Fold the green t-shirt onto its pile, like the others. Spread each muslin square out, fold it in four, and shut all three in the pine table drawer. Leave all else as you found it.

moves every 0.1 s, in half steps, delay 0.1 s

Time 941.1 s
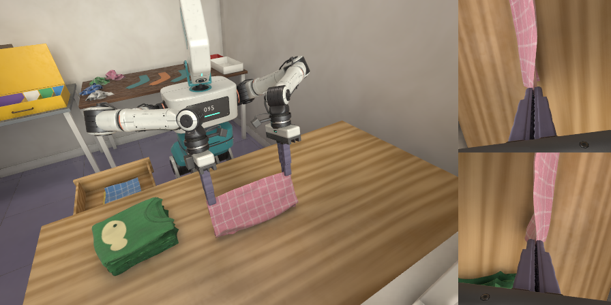C537 R477636366513595472538469413002e396578402 L541636394513595471461531587002e565572480

R481538542 L481538542500500500500
R482542540500500500500 L481542542
R481542542 L481542542498500499500
R481542542500500500500 L481542542e512500517
R482542540 L482540540e510498516
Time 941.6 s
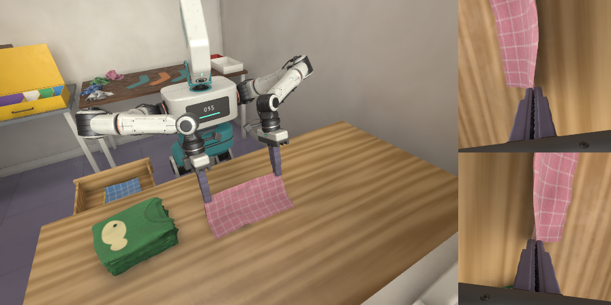C537 R472647378513595471538468413002e388581403 L536647406514594470462533586002e570573486

R482540540498500499500 L483540538500500500500e510502512
R483538538 L483538538e509504509
R485534535 L484536537e507504508
R486532533 L486532533498500499500e505502507
R486528531500500500500 L486528531
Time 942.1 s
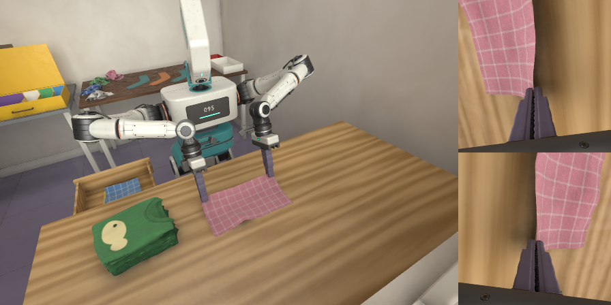C537 R467658388514594469538467414002e384584403 L531658416514594469462534586002e572573489

R486524531 L486524531
R487520529 L488520528
R488516523 L490516524
R494510512 L493508514
hold
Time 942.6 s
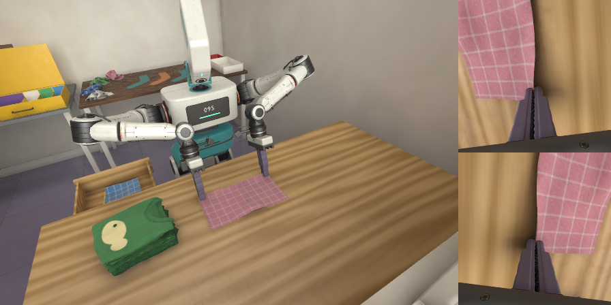C537 R464663396514594469538466414002e382586403 L528663424514594469462534586002e573574490

R500500500 L500500500
hold
hold
R499498502498500499512 L499500502500500500512
R497496505498500499526 L497498505500500500526
R498496508502500501500 L496494507502500501500
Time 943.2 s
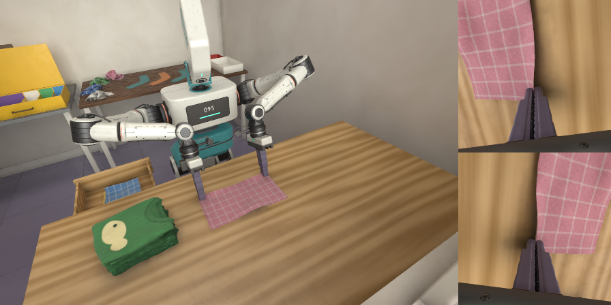C537 R463663396514594469538466414002e382586403 L528663424514594469462534586002e573574490

R497494510504500502538 L496492507504500502531
R496490507505500503500e503490504 L497490505505500503500
R496486507509500505504e501490503 L497486505507500504504
R498478504509500505500e500488504 L497478505509500505500
R499468502509500505504e497486505 L498468504509500505504
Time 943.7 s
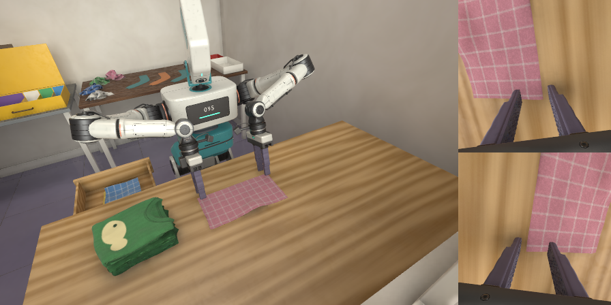C537 R463660398512596474539471412044e382584403 L527660426512596473461529587044e573573491

R501456498509500505500e502484505 L503456499510500503500
R503450495512502504500e506482505 L503452495511498505500
R505462498508510502500 L500462487508492506500
R507478504504516497500 L498478481504486504500
R504490504499512497500 L499492488
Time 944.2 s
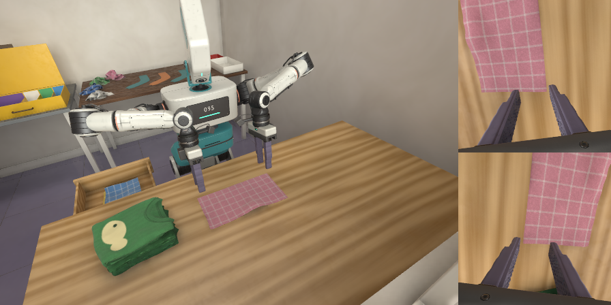C537 R463650398508598481537479409048e383580405 L527650425508598481458520588048e572571492

R502496501 L500498496500496500500
R502500501500500500500
hold
R500500500500502500503 L499498497500498500503
R504492502499510497500 L498492490501490503500
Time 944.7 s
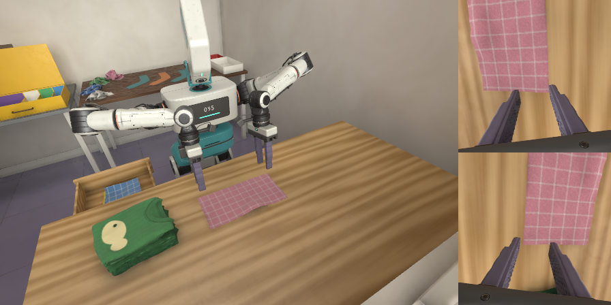C537 R464649398509598481532479407048e383579405 L527649423508598482453519586048e571570490

R509484505500520496505 L497486479502482505505
R512482506501526494500 L497484474502476505500
R516482508499528493503 L496484473502474505500
R516488508500530491500 L492488471502472505500
R518494509502530492500 L493492470504472506504
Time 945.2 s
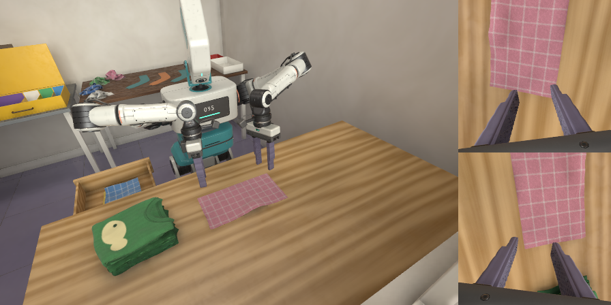C537 R467645400509597478510477403055e386576405 L526645417507599486436515576053e568569486

R521498508502532492500 L492496467502470505500e474494476
R522498509500532491504 L491500464500468504500
R524500510501532489500 L489500463500466504500
R526502511501534489500e522484505 L487502464502464505504
R528502512501534489500e527482505 L487502464502464505500
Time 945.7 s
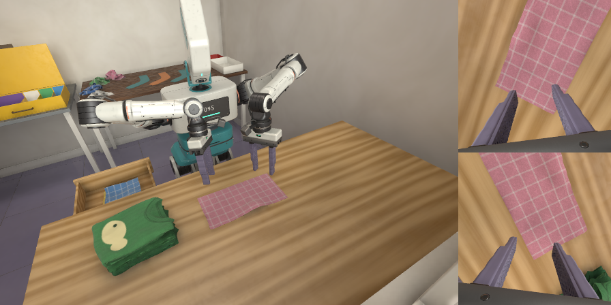C537 R473644402511597476478479405059e391573406 L523645408505599490416510553062e561569479

R529500513501534489504e529484504 L488502462500464504500
R529502513503534490500e529486504 L486502461500464504500
R529504513503534490500 L483504462500466504504
R530502511501534489500 L481502463500466504500
R529502513501534489504 L482502464501466503500
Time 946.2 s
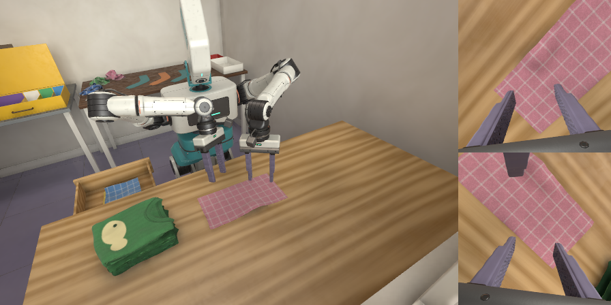C537 R481645406512596474447484417063e400569407 L519645398504600493403505522065e552571470

R528502512501534489500 L483504467503466504500
R527504509501532489500 L483506467502466505504
R526506506501528489500 L482506469500468504500
R526508506501526489503 L483508471499470502500
R525512504502524492500 L484512474500472500500
